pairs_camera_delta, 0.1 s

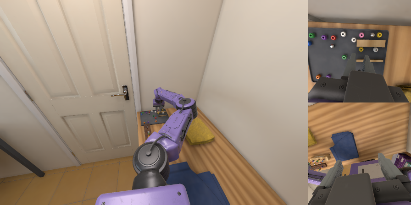R 299 123 67, 0 84 55, 10 54 -83, 94. L 38 73 940, 0 70 71, 100 -2 2, 22. Base. Head 84 33. Camera 636, 0 -84 -55

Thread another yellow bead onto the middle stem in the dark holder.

R: position x=+0 y=+0 z=+0 | L: position x=+4 y=+1 z=+18 rotation rx=+1.0 ry=-3.8 rz=-2.5 | base forward=+0 left=+0 turn_left=+0.0
